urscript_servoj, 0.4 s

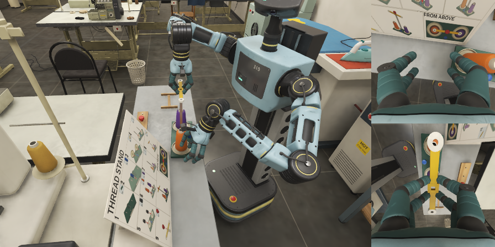R joints 114 26 -88 96 112 -100 92, 426 -54 295, 2 -1 -100, 94 -34 2, 8, tips 18 -11 130, 19 13 130, -19 11 131, -19 -13 130. L joints 52 46 -53 124 51 -92 140, 482 141 131, 44 -11 -89, -22 -97 1, 61, tips 19 39 131, 19 -39 131, -19 -39 131, -19 39 131. Torso joints 622. Base. Camera 725 631 754, -32 -68 -66, -91 42 1
servoj([1.9843, 0.4496, -1.5360, 1.6818, 1.9491, -1.7374, 1.6110]) # right
rq_move(237) # right
set_thumb([0.018, -0.011, 0.130]) # right
set_index([0.019, 0.013, 0.130]) # right
set_middle([-0.019, 0.011, 0.131]) # right
set_ring([-0.019, -0.013, 0.130]) # right
servoj([0.9063, 0.8109, -0.9329, 2.1683, 0.8902, -1.6067, 2.4361]) # left
rq_move(115) # left
set_thumb([0.019, 0.039, 0.131]) # left
set_index([0.019, -0.039, 0.131]) # left
set_middle([-0.019, -0.039, 0.131]) # left
set_ring([-0.019, 0.039, 0.131]) # left
set_torso([0.622])
set_base([0.000, 0.000, 0.0000])

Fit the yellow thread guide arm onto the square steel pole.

servoj([1.9660, 0.4575, -1.5453, 1.7046, 1.9327, -1.7176, 1.6169]) # right
rq_move(255) # right
set_thumb([0.018, 0.002, 0.124]) # right
set_index([0.019, -0.009, 0.120]) # right
set_middle([-0.019, -0.014, 0.117]) # right
set_ring([-0.019, 0.010, 0.119]) # right
rq_move(114) # left
set_index([0.019, -0.040, 0.131]) # left
set_middle([-0.019, -0.040, 0.131]) # left
set_ring([-0.019, 0.038, 0.131]) # left
